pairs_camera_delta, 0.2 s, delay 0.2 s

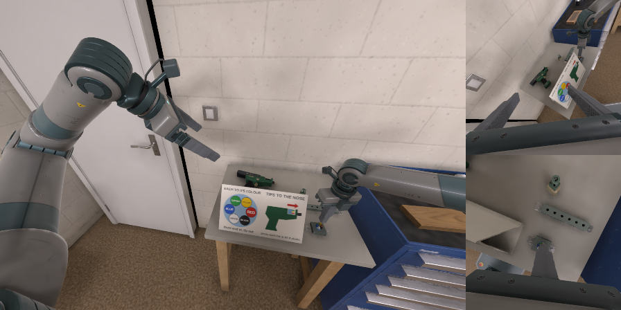R 368 260 632, -1 80 60, 100 -4 7, 0. L -82 -42 454, 48 35 80, 47 67 -57, 128. Base. Camera 633, 0 -84 -55

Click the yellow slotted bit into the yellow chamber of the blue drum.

R: position x=-1 y=+15 z=+9 rotation rx=-3.6 ry=+1.1 rz=+0.0 | L: position x=+0 y=+0 z=+0 rotation rx=+0.1 ry=+0.0 rz=+0.0 | base forward=+0 left=+0 turn_left=+0.0
